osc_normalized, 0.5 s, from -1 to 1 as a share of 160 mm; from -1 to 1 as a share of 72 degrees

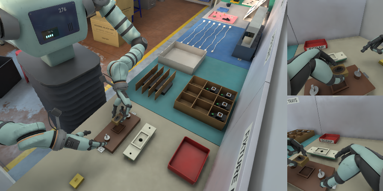R 483 -158 97, -10 73 -67, 99 13 -1, 46, tips 13 -1 105, 13 79 106, 5 36 62. L 466 -39 87, 10 -69 -72, -99 -14 0, 14, tips 13 -21 104, 13 -58 105, 5 -36 54. Base. Camera 817 -309 657, -45 55 -71, 75 66 3

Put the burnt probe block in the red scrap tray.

[0.005, 0.001, 0.002, 0.000, 0.000, 0.000, -0.15, 0.000, 0.000, 0.000, 0.000, 0.000, 0.000, 0.000, 0.000, 0.000, 0.004, 0.001, 0.006, 0.000, 0.000, 0.000, 1.00, 0.000, 0.000, 0.000, 0.000, 0.000, 0.000, 0.000, -0.006, -0.003, 0.000, 0.000, 0.000]
